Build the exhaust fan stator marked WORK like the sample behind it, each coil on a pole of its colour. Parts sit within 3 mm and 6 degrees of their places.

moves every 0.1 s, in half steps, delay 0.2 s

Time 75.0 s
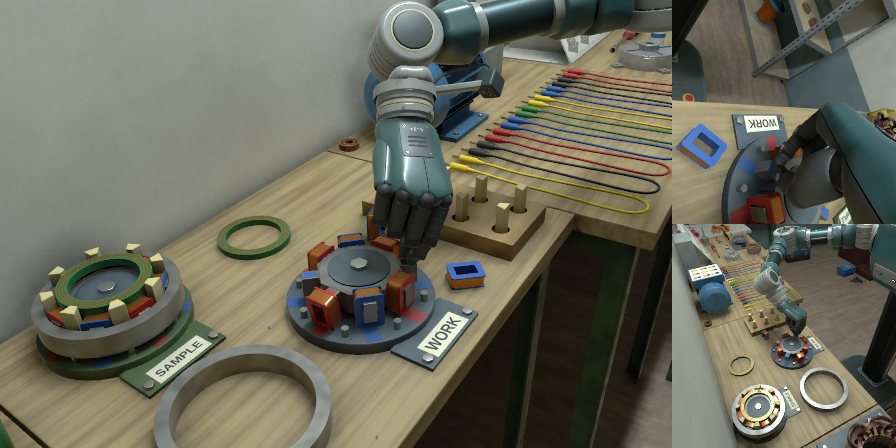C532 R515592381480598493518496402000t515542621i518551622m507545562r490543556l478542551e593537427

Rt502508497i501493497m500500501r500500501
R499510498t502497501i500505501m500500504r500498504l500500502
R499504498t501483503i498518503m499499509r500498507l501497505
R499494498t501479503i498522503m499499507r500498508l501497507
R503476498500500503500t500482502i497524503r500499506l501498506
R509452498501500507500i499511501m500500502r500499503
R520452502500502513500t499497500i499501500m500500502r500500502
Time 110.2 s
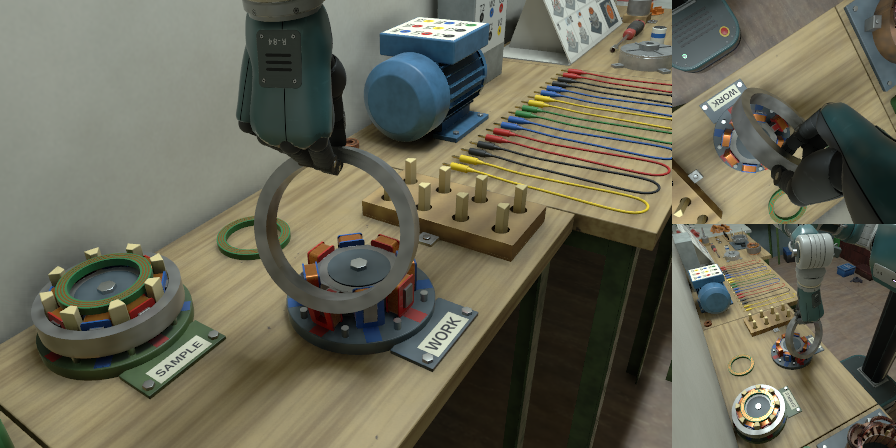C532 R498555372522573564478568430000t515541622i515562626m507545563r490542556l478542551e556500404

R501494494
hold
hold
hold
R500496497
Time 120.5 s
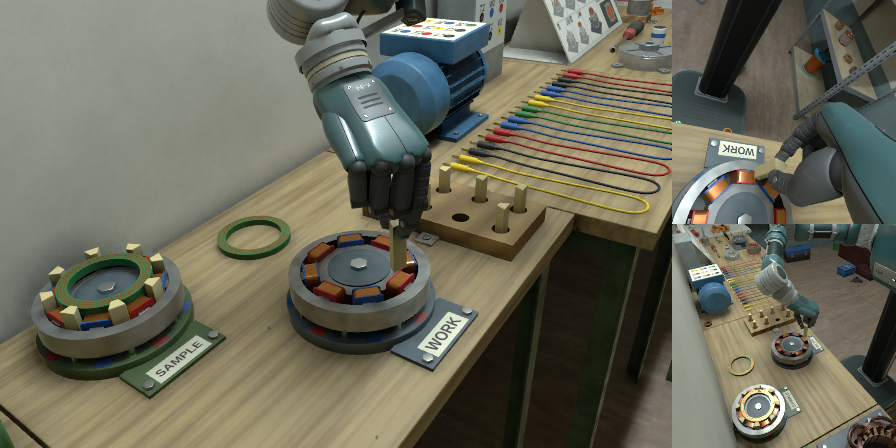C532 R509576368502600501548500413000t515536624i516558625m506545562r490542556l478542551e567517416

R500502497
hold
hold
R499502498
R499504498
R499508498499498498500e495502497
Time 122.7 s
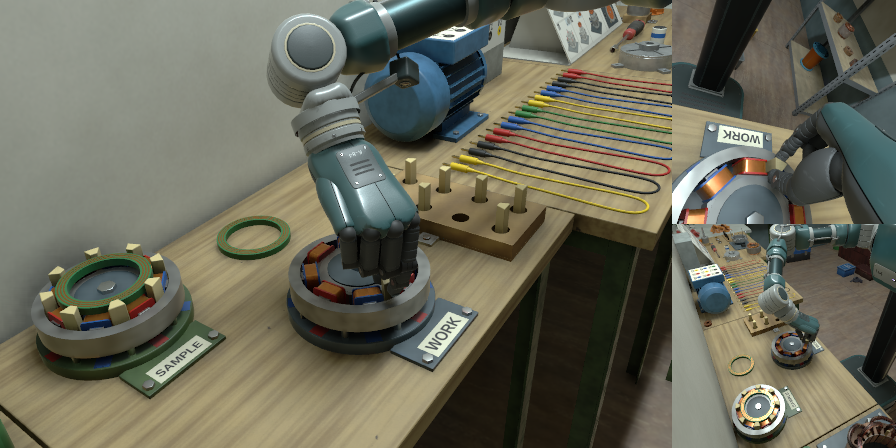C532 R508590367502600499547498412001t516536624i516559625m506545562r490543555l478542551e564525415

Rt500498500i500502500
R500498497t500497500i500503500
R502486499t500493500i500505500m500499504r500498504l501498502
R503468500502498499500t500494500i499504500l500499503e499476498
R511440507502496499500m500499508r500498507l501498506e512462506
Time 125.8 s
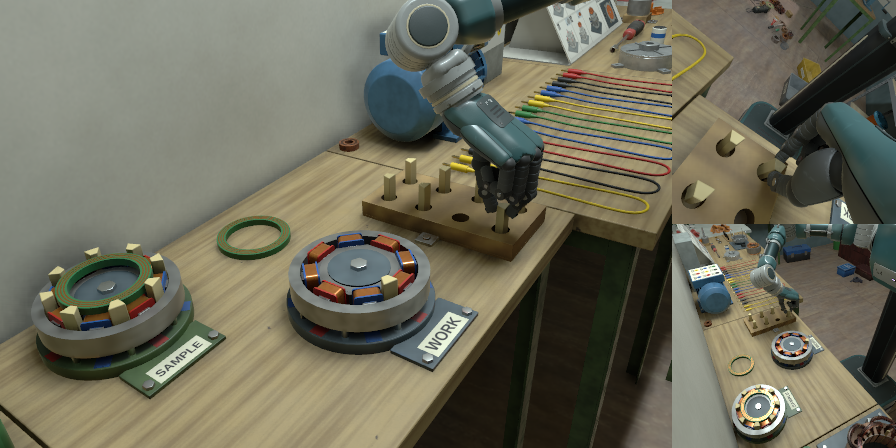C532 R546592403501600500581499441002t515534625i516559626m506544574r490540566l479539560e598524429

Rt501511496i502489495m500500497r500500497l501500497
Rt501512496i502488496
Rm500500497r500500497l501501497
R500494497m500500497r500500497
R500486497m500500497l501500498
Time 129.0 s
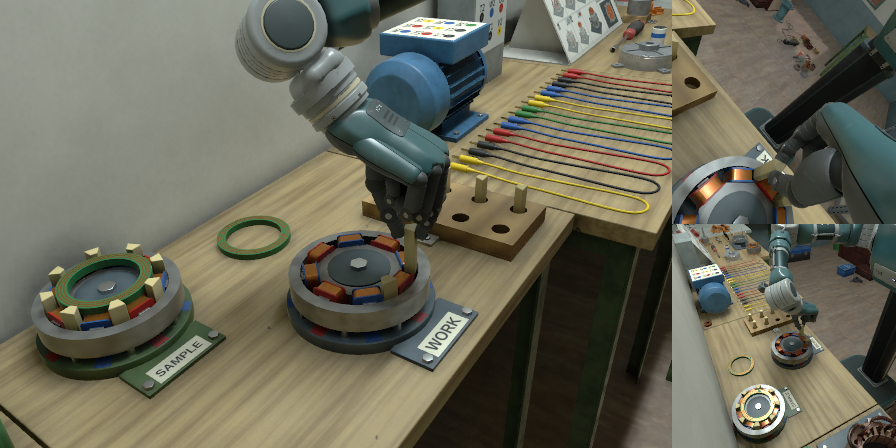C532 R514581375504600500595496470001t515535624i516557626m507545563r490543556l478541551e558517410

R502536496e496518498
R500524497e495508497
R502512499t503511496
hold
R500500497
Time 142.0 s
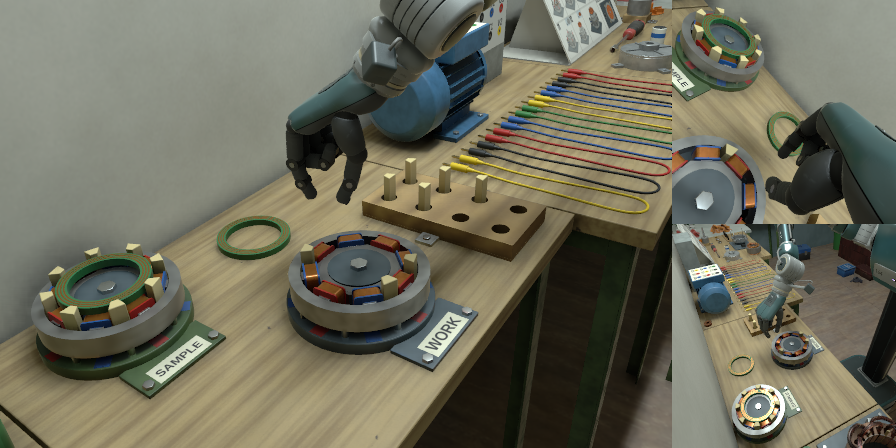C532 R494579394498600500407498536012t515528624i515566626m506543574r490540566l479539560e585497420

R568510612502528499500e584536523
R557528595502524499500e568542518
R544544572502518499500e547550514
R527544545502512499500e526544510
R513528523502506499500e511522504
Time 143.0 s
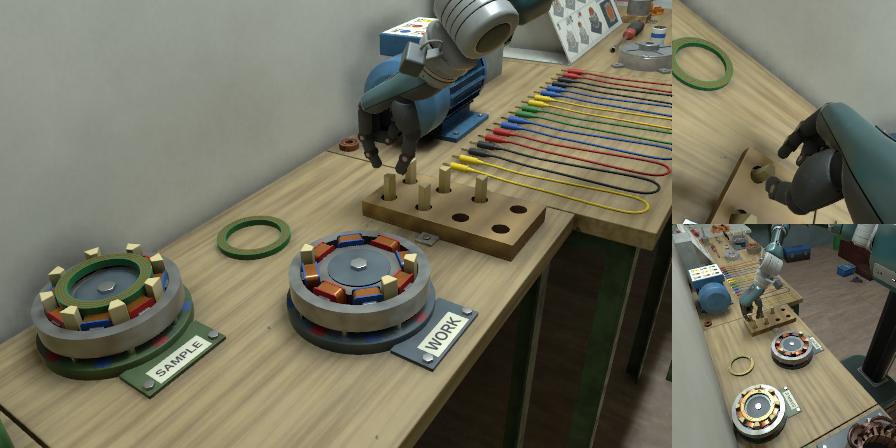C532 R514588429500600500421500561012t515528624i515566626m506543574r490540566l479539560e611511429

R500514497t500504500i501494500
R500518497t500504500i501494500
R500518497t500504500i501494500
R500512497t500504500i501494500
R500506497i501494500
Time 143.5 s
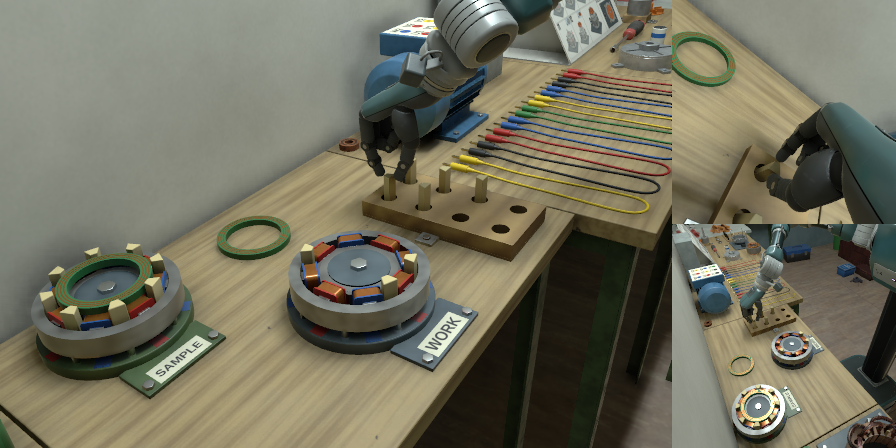C532 R514591429500600500421500561005t515532624i516561626m506544574r490540566l479539560e610512429

Rt500499500i500498499
Rt500504499i500494498l500500499
Rt501509497i501491496m500500497r500500498l500500498
Rt501512496i502489496r500500497l501500497
R500494497m500500497
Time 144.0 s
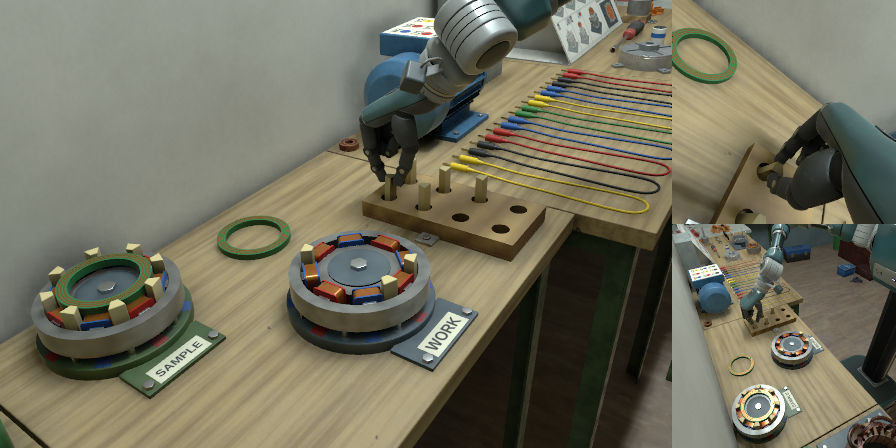C532 R514592429500600500421500561003t515532624i516557626m506544574r490540566l479539560e610513429

R500484497t501511497m500500497r500500497l501501497
R500460497m500500497r500500497
R500432497i501489496m500500497l500500498e518472496
R500414490500494500500m500500497r500500497l500500498e521462494
R500414477500484500500e522464493
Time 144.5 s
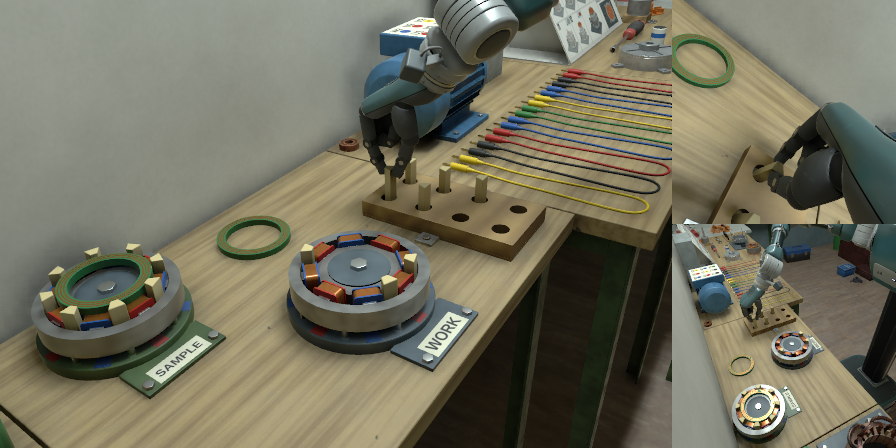C532 R514588429500600500421500561001t515534624i517556625m507544569r490540561l479540555e610512429

R501436453500466500500m500500497r500501497l500501498e523476494
R500464426500446500500
R500486403500426500500m500500497l500501498
R499498389500414500500
R500502383500410500500m500501498r500501499l500501499
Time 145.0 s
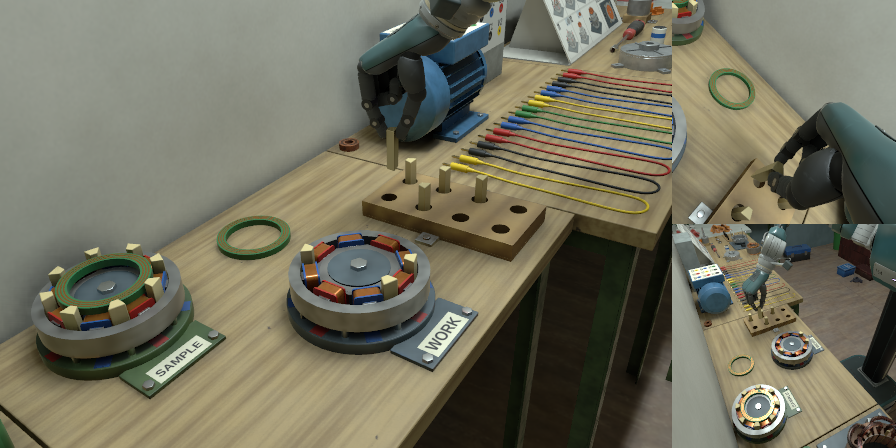C532 R514572418500600500407500537001t515534624i516556625m507544565r490541558l479541553e615505428

R498508382500412500500e473504501
R498516394498422501500e466510502
R498528417497438500500r499501499
R501530446499458498500
R501522472500478500500
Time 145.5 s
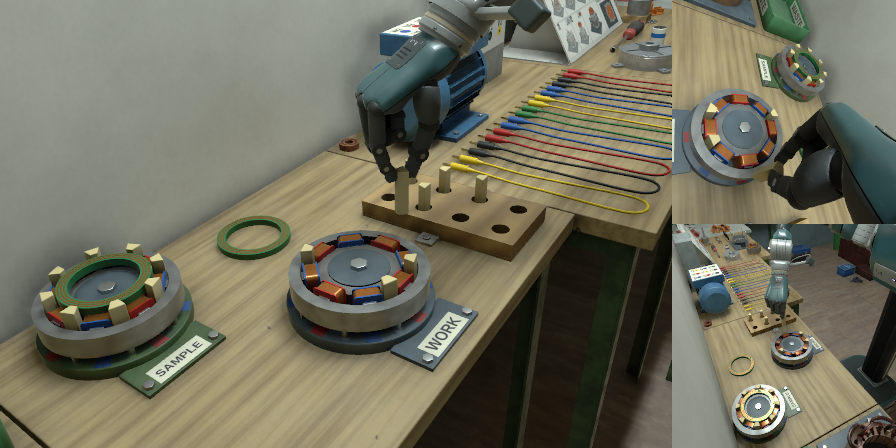C532 R514574392500600500406500467001t515534624i516556625m507545563r490541557l478542551e612506428

R500512487500492500500
hold
hold
hold
R500502497
R499504496
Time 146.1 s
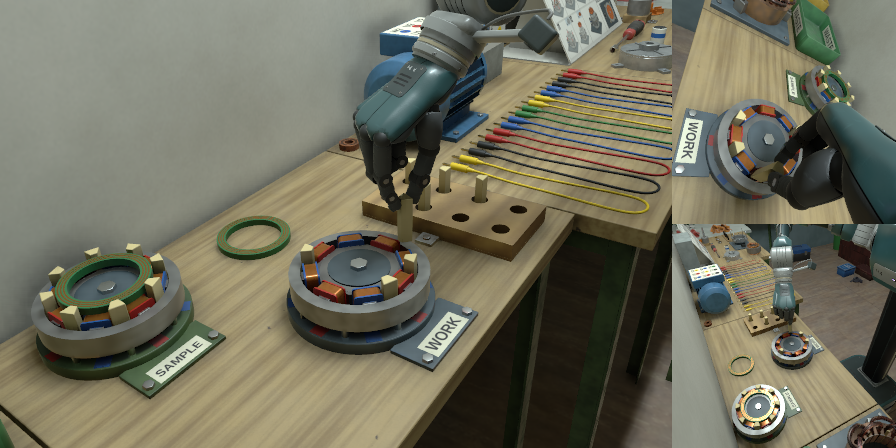C532 R513578387500600500411500454001t515534624i516556625m507545563r490542556l478542551e607509428

R498508494500498500500
R496510495
R496512495
R498516497
R499524496
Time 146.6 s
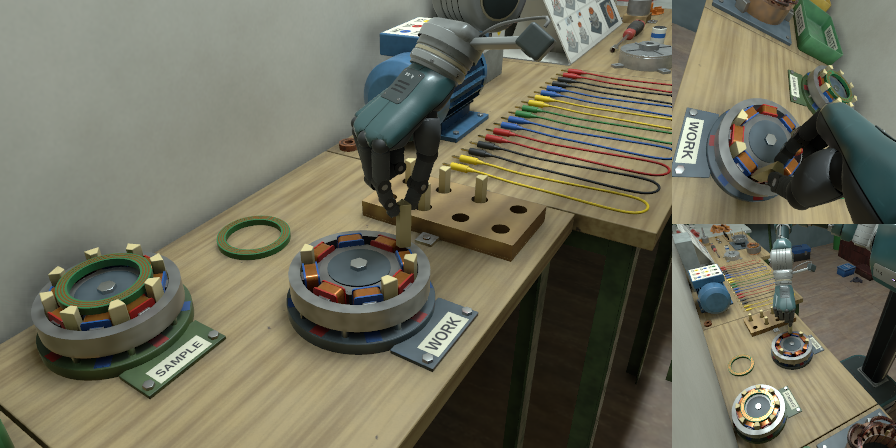C532 R513580386500600500412500453001t515534624i516556625m507545563r490542556l478542551e606510428

R500534497
R500538497e494510502
R502536499
R502524499
R502512496
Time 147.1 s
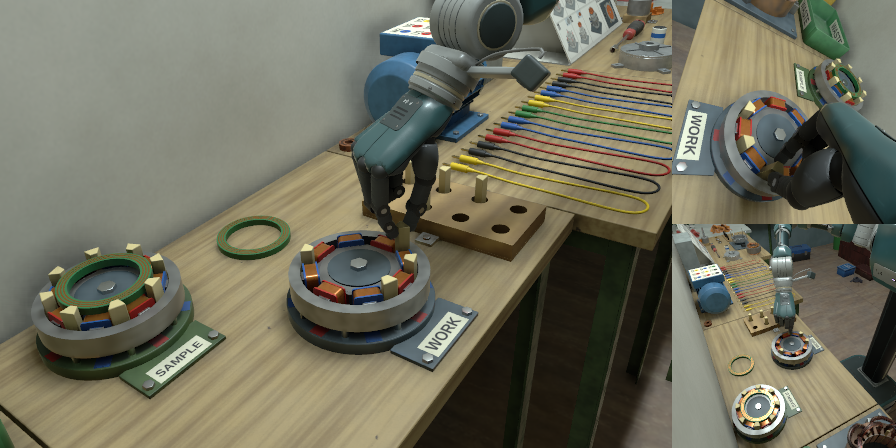C532 R513587386501600499412500453001t515534624i516556625m507545563r490542556l478542551e604513429

R500502497
Rt502512497i502490497r500501500
hold
hold
hold
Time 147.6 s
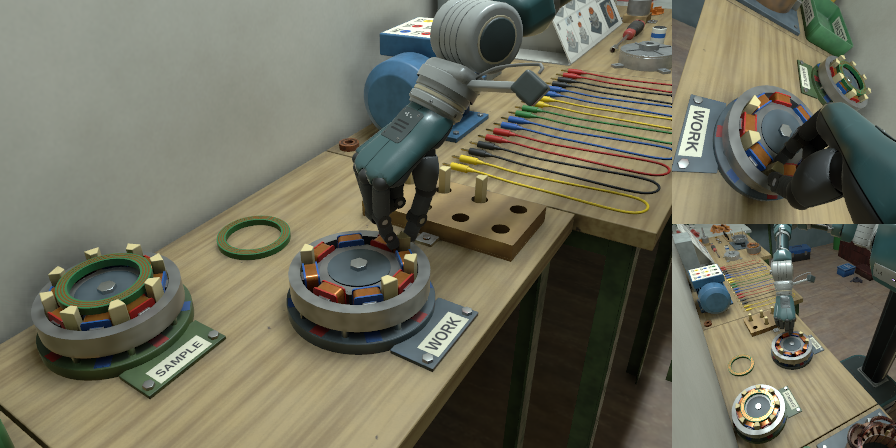C532 R513590386500600500412500453001t515534624i516556626m507545563r490542556l478542551e604514429

R500502497t501505498i501494498
Rt500499500i500499500
Rt500499500i500501500
R500502497t500499500i500502500
Rt500498500i499502500
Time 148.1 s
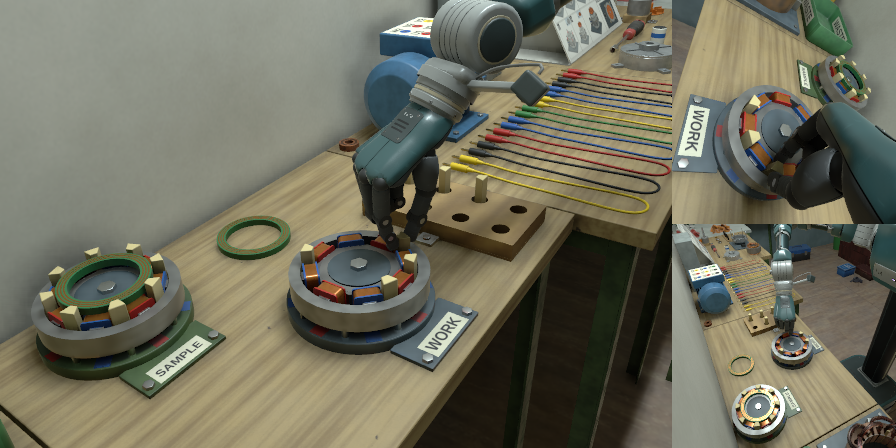C532 R513590386500600500412500453003t515533624i517557626m507545563r490543556l478542551e604514429

R500498497t500497500i499503500
R500486497t500493500i498509499m500498503r500498503l501498502
R502468499t500495500i499510499m500498505r500497504l501498503
R506438511501510502500t500498500i499506499m500499507r500498506l501497504
R514420524500522500500i500501500m500500504l500499505
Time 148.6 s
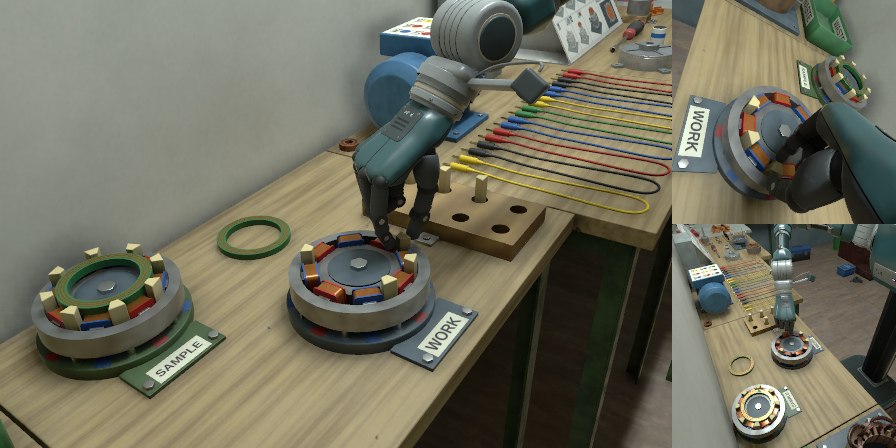C532 R513589386500600500412500453010t515528624i515563625m507544564r490541558l479541552e604513429

R528434555500542500500r500500503e565466495
R540464583500562500500m500500502r500500502l500500503e576480493
R549488607500578500500r500500502
R554498618500588500500r500500502l501500502
R554506620500590500500m499500502r500500502
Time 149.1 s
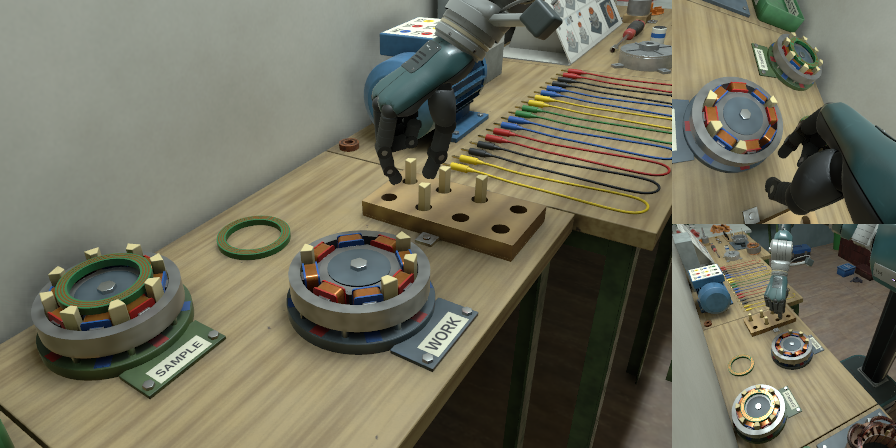C532 R519575400500600500401500484012t515527624i515566625m507543570r490540564l478539558e617507428

R552518614502588499500m499500502
R543542596502574499500m500500502e529522498
R533562574502558499500m500501502e508520501
R520558545502534499500e500522503
R510538520502516499500e502520503
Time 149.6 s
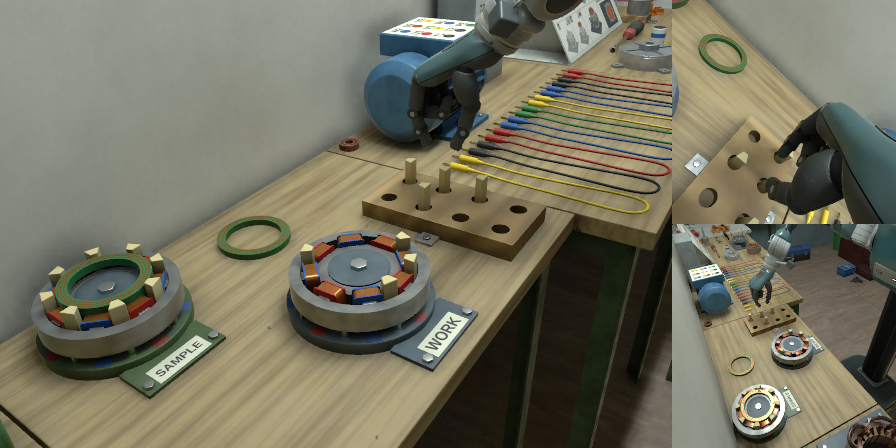C532 R531581427499600499415500552012t515527624i515566625m506543573r490540566l479539560e632512427

R505518503m500500501
R500506497
hold
hold
hold
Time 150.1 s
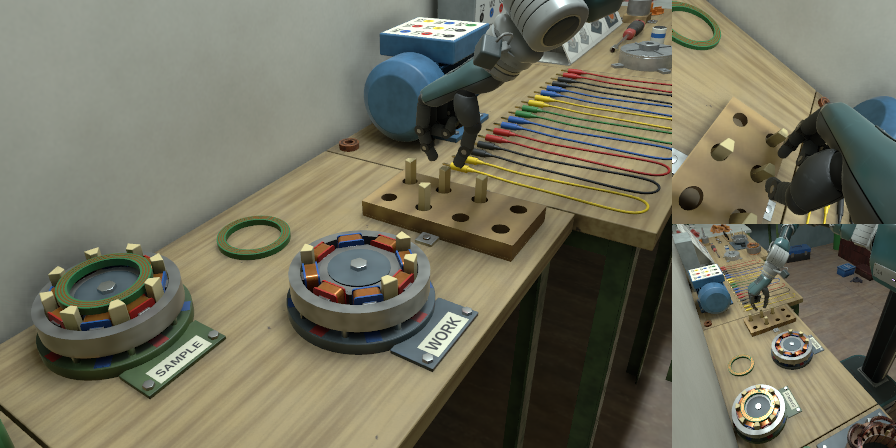C532 R533588432500600500421500561012t515527624i515566625m506543574r490540566l479539560e632516427

R500502497
R500508497t500503500i500498500
R500516497t500505500i500496500
R500518497
R500516497500502500500t500504500i500496500
R500512497t500504500i500496500
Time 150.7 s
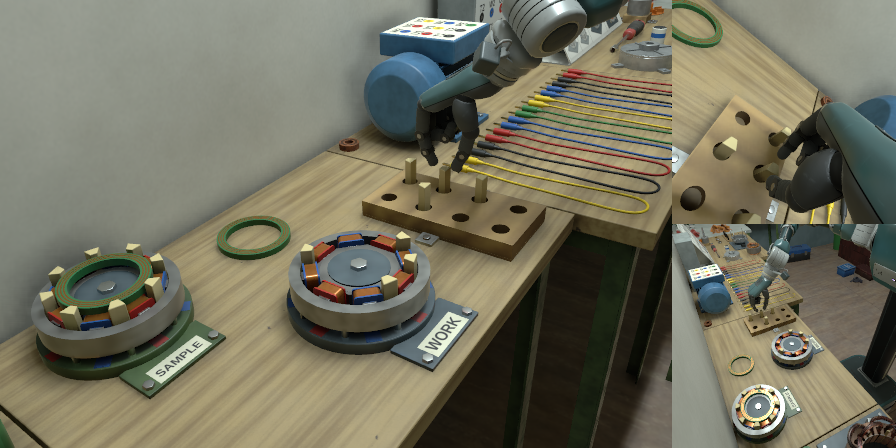C532 R533590432500600500421500561008t515531624i515564625m506543574r490540566l479539560e632516427

R500506497t500504500i500496500
Rt500504500i501496500
Ri500497500
Rt500504499i500496499m500500499l500500499
Rt501508497i501492497m500500497r500501498l500500498
R500494497t501511496i502489496r500500497l501500497
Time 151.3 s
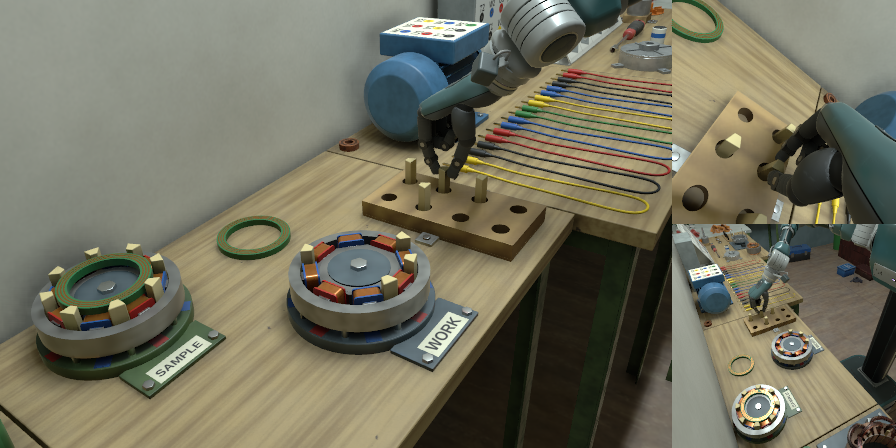C532 R533592431500600500421500562001t515535625i516560626m506543574r490540566l479539560e631517428

R500482497m500500497
R500456497t501512496i502489496m500500497r500500497l501501497
R500426497500498500500m500500497r500500497
R495418491500490500500m500500497l500500498
R488432481500476500500m500500497r500500497l500500498e511476494
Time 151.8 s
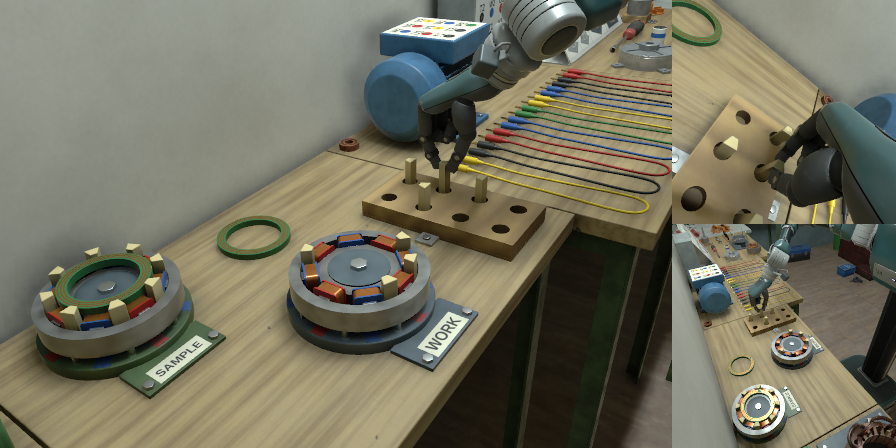C532 R533589432500600500422500562000t515536624i516558625m506544571r490540563l479539557e632517427

R477460467500456500500
R466480453500436500500m500500497r500501497l500501498
R459494441500420500500
R456500438500412500500m500500497l500501498
R454500435501408502500r500501498
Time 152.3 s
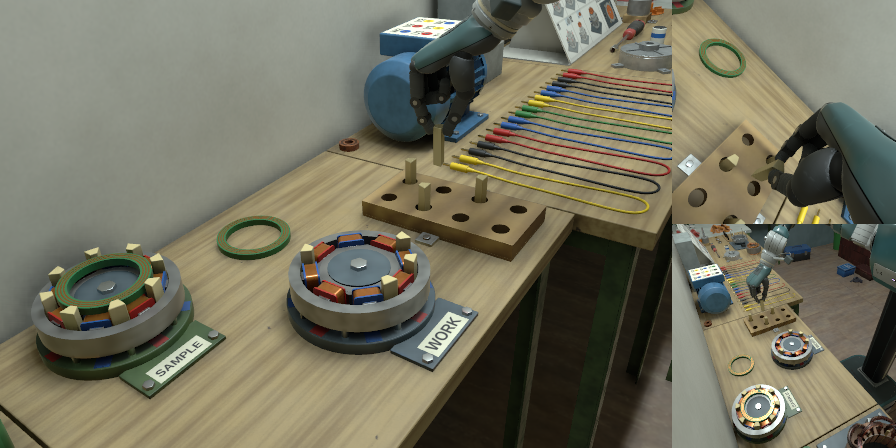C532 R529575426500600499407500538000t515536624i516558625m507544566r490540559l479540553e633512426

R454500435501408502500
R452500433500408500500m500501499r499501499l500501499e422510511
R452500433500408500500e409516508
R452500433498406501500e398524504
R455502433498406501500e394528497
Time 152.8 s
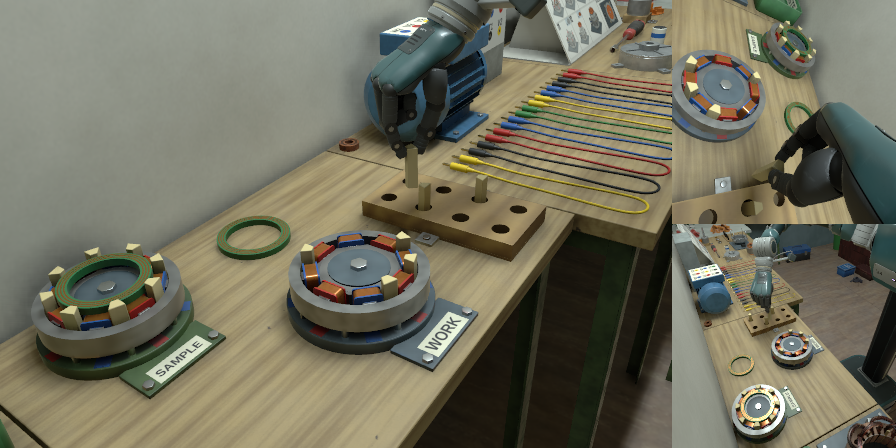C532 R518575411501600500407501463000t515536624i516558625m507544564r490542556l478541551e619513429

R459504438498414501500e393526490
R465510446500428500500e404520484
R475514461500448500500
R484512477500470500500
R494508489500488500500
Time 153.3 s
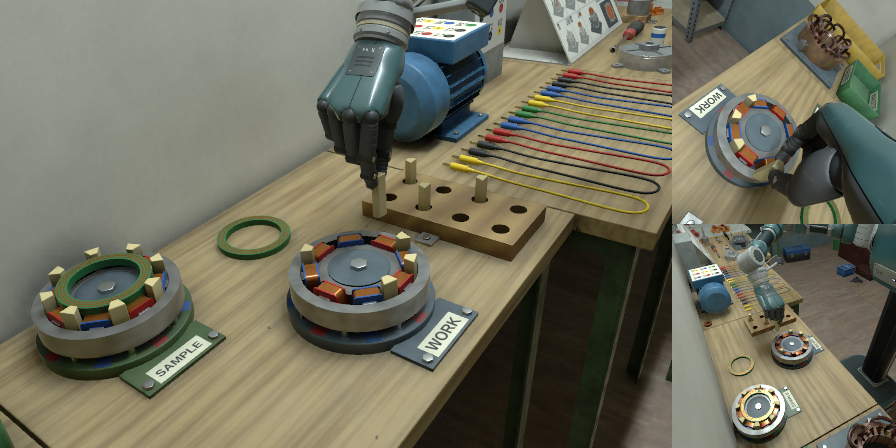C532 R507576396501600499457500410000t515536624i516558625m507545563r490542556l478542551e593518428

R499502496501496502500
hold
hold
hold
R502502499
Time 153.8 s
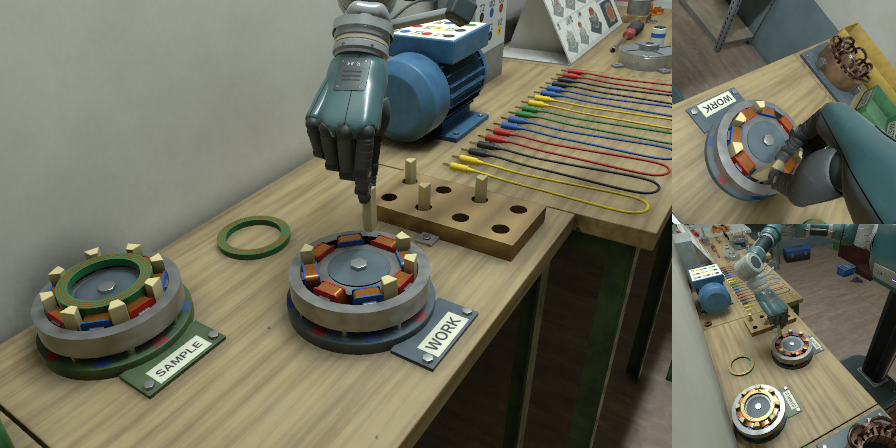C532 R504578393501600499471500404000t515536624i516558625m507545563r490542556l478542551e587519426

R502504499497500500500
R502508499496502501500
R500510497
R499512496
R501514494
R499524496
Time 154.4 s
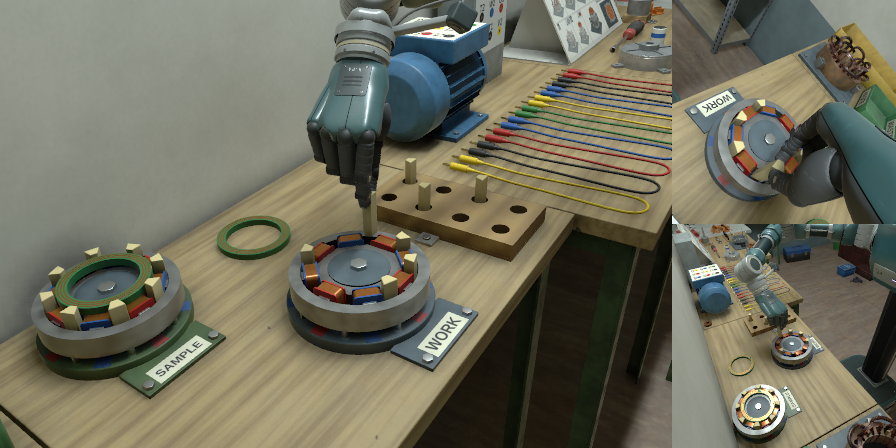C532 R505580393500600497470497405000t515536624i516558625m507545563r490542556l478542551e588521426

R500534497
R502538499
R502536499e497516500
R502524499e497508500
R500512497
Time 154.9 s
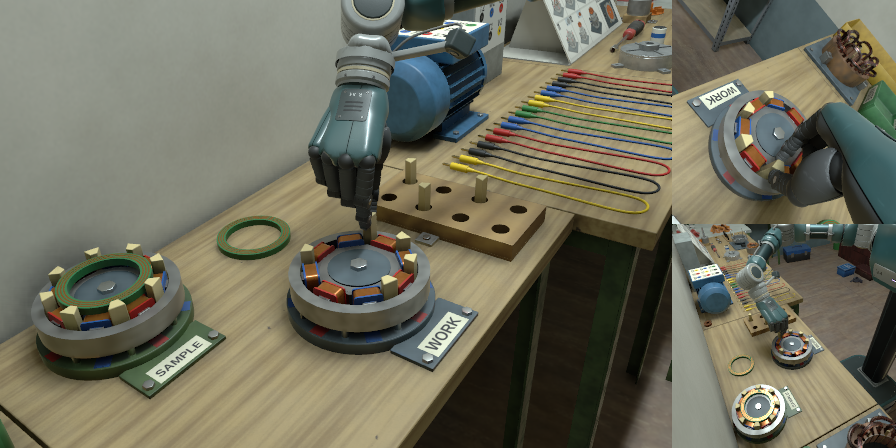C532 R504587393500600497470497405000t515536624i516558625m507545563r490542556l478542551e587524426

hold
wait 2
R500500497t501506498i501495498
R500502497t500499500i500499500
Ri500501500
Rt500498500i500502500
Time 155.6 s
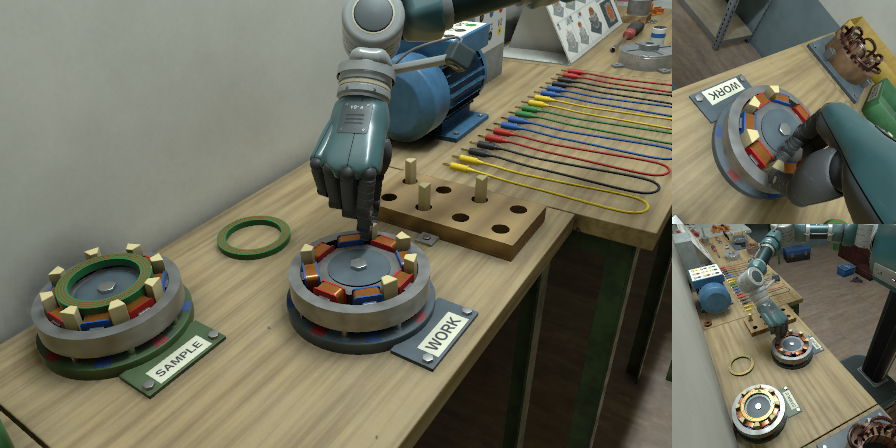C532 R505590393500600497470497405000t515536624i516558625m507545563r490542556l478542551e587525426

Rt500498500i500502500
R500498497t500498500i499503500
R500486497t500495500i499505500m500498503r500500503l500499503
R503468500500498500500t500495500i499505500m500497505r500499504
R512448506500488500500m500499507r500498508l501498506
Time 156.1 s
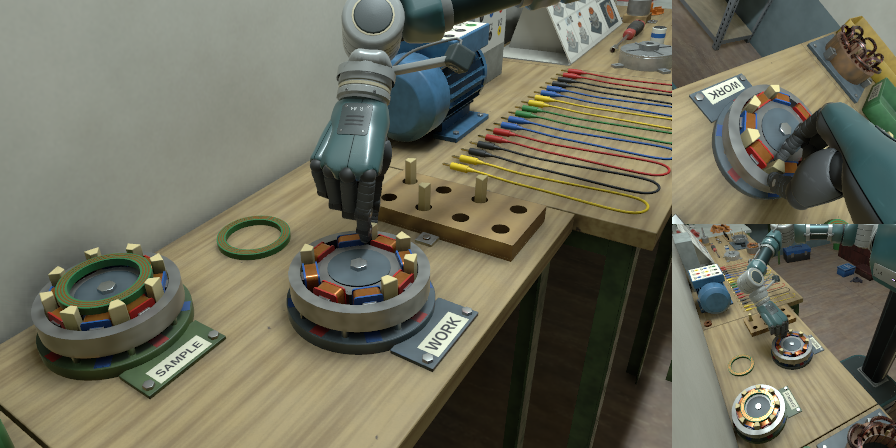C532 R505590393500600497470497405004t515533624i516561625m507545563r490542556l478542551e587526426

R526438517501476502500
R551454536501456502500m500500504l500500503e512480503
R573476554502436499500m500500502r500500502l500500502
R590494566503420498500m500500502r500500502l500500502
R598498573503410498500m500500502l501499502e515500503
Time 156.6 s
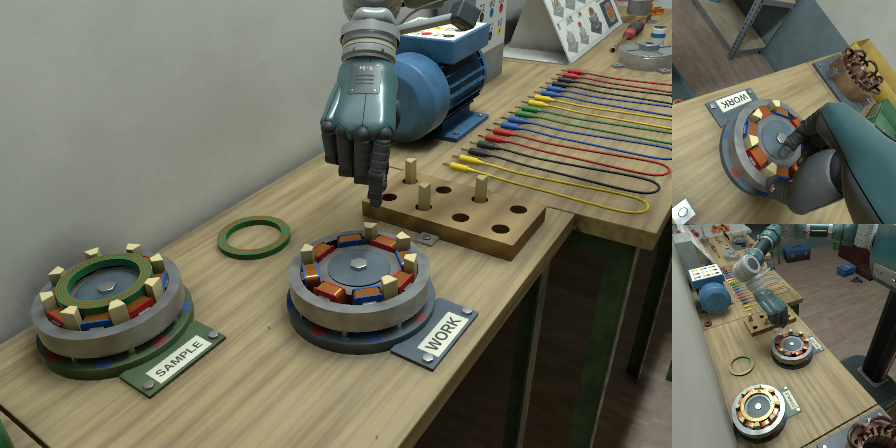C532 R510579397499600498485498401011t515528624i515566625m507543570r490540564l478540557e590521427

R602504575503408500500e519496505
R600510572502410499500m499501502e522496505
R588528563503422498500e522504505
R570542550503436498500
R545544531503458498500
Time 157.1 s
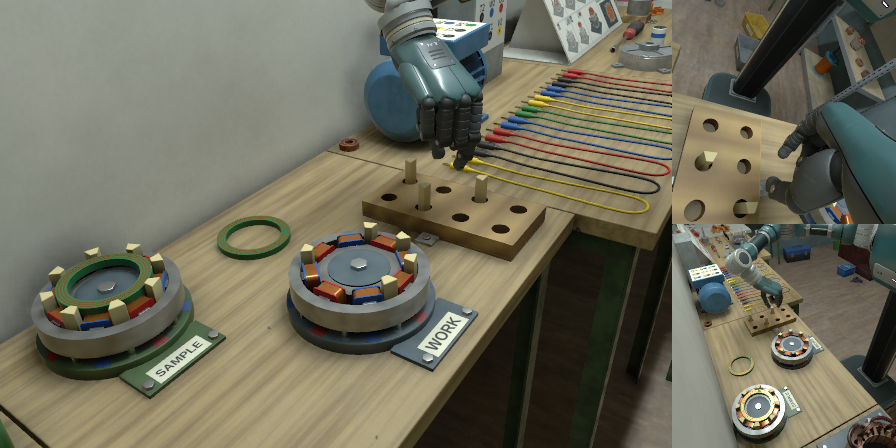C532 R533579415500600499555499416011t515528624i515566625m507543573r490540566l479539559e595521428

R524532514502478499500
R510518503502492499500
hold
R500500497
hold
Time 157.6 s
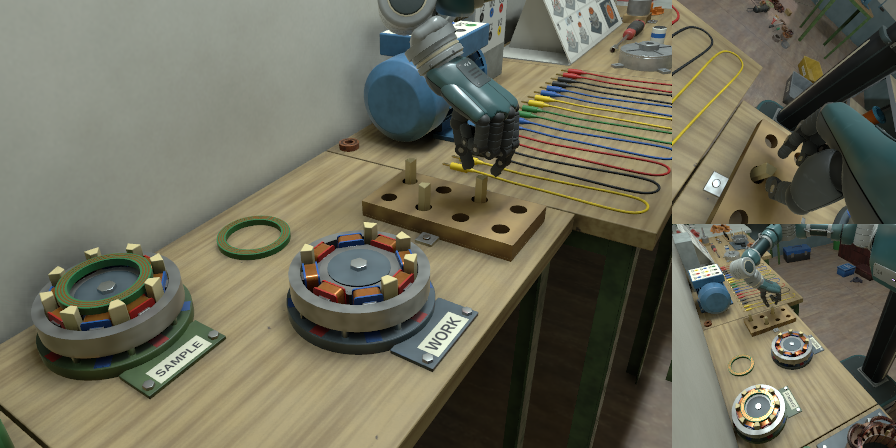C532 R544587423501600500579499439011t515528624i515566625m506543574r490540566l479539559e599523429

hold
R500504497
R500508497500498500500t500502500i500498500
R500514497t500505500i500496500
R499518498500498500500i500496500
R499516498500498500500t500504500i500495500
